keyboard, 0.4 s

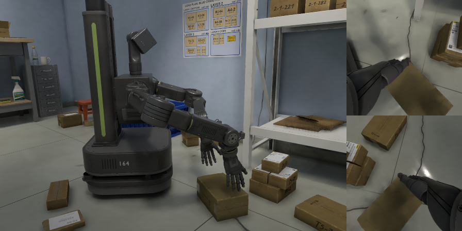R 227 479 1002, -9 68 73, 36 70 -61, 31, tips 58 74 73, 28 114 89, 4 122 93, -18 114 89, -39 96 78. L 188 479 1139, 33 68 -66, 3 -70 -71, 30, tips 57 -74 72, 27 -113 88, 5 -121 93, -18 -115 89, -39 -94 80. Base. Camera 673, -1 22 97, 100 3 0

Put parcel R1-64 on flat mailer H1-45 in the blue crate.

R> d1 f45 s1 x1 L> d1 f45 s1
